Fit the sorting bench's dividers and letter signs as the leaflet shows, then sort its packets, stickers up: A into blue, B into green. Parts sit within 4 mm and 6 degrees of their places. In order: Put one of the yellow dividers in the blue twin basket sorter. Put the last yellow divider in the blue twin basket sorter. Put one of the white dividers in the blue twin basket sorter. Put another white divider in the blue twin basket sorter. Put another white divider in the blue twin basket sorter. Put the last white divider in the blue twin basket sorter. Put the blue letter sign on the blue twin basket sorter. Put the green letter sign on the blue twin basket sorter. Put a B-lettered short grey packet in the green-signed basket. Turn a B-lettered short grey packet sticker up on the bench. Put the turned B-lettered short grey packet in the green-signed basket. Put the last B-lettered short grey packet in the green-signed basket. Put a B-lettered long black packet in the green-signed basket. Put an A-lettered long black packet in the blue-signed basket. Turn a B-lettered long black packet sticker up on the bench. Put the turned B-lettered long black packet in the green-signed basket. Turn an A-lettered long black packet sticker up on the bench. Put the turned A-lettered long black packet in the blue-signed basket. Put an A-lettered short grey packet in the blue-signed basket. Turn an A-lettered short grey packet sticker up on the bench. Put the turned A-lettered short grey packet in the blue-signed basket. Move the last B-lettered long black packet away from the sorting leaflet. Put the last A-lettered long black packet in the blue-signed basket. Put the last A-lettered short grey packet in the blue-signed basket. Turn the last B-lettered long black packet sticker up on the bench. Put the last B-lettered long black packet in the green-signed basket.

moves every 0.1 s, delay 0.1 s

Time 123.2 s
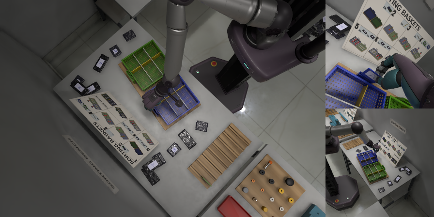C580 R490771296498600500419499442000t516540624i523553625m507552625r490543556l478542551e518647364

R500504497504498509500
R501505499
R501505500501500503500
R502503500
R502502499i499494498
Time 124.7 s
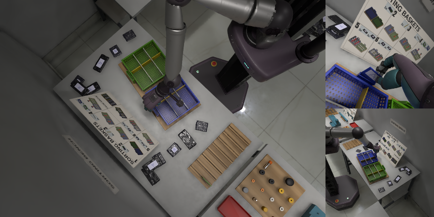C580 R489775296493600497420493440000t516540623i524554625m507552625r490543556l478542551e516655369

hold
R502496501500500501500
R502490501500500503500
R502489502500500506500
R502489502500500508500
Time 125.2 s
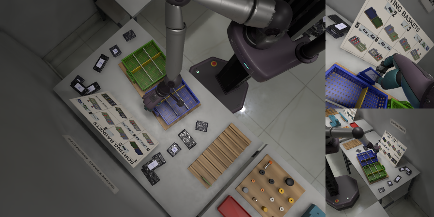C580 R489774296492600497420492440000t516540623i524554625m507552626r490543556l478542551e516655370

R502492502500500507500
hold
hold
hold
hold
hold
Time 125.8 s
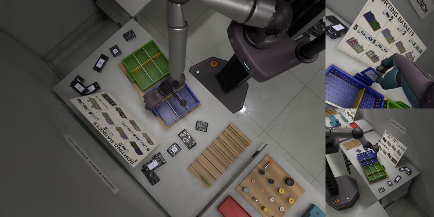C580 R489772296484599497421486440000t516540623i524554625m507552626r490543556l478542551e516655371

hold
R501500501
hold
R501500502
Rt501516494m498488493
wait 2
R501500499503498501500m496487492
R502500497506497503500
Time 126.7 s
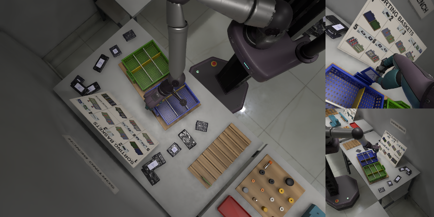C580 R489772297484599497421486440000t516540624i524554625m509552625r490543556l478542551e516655371

R502500496508496505500
R503500496509495505500t501517493m498489494
R503499497509495505500
R503499498508496504500
R502502499505497503500e500499488
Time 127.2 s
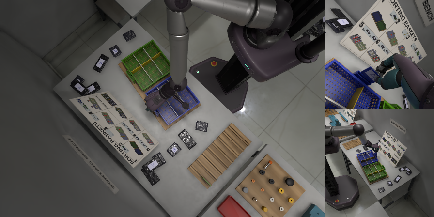C580 R490772296477597508426488434000t516540624i524554625m507551625r490543556l478542551e516652362

R502504499
R501504499
R502502499
R501502500498500498500
R501502502496500497500
